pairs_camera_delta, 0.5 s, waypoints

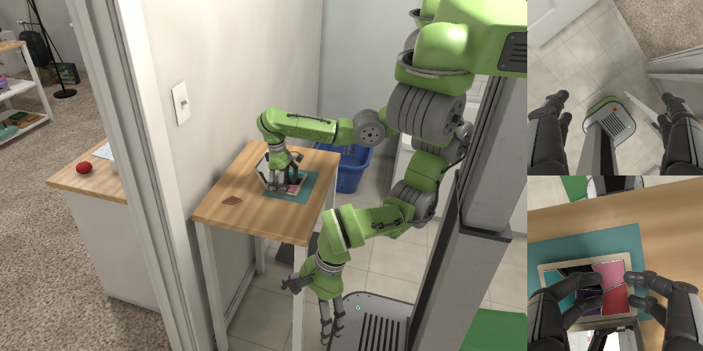R 81 40 1319, 23 85 47, -48 52 -71, 25, tips 18 -23 129, 18 18 129, -18 24 131, -18 -24 131. L 103 295 832, -17 79 59, -53 -58 62, 126, tips 18 74 147, 18 -74 147, -18 -74 147, -18 74 147. Base. Camera 1644, -3 -82 -57

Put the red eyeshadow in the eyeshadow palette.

R: position x=+0 y=+0 z=+0 grip=+14 thumb thumb_x=+0 thumb_y=-4 thumb_z=+1 index index_x=+0 index_y=+10 index_z=+2 middle middle_x=+0 middle_y=+4 middle_z=+0 ring ring_x=+0 ring_y=-4 ring_z=+0 | L: position x=+0 y=+0 z=+0 rotation rx=-0.1 ry=+0.0 rz=+0.1 | base forward=+0 left=+0 turn_left=+0.0
